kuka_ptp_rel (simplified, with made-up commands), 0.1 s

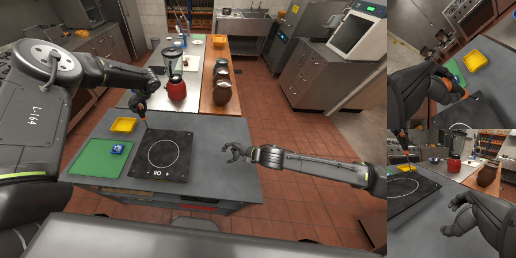R joints 68 63 -106 122 27 -24 88, 419 -116 173, -13 51 -85, 97 25 1, 44, tips 12 11 104, 20 67 105, 5 68 105, -8 34 55, -18 33 50. L joints 108 25 -143 72 95 -80 135, 588 327 257, 0 0 -100, 10 -99 0, 25, tips 13 -19 104, 19 -55 105, 5 -58 105, -9 -36 47, -18 -35 43. Torso joints 917. Base. Head 6 51. Camera 131 7 720, 62 6 -78, 10 -99 0

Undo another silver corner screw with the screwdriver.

R: GRIP(44.3)
L: PTP_REL {A1 1.32, A2 1.38, A3 -0.53, A4 3.44, A5 -3.19, A6 2.60, A7 -2.32}
L: GRIP(9.8)
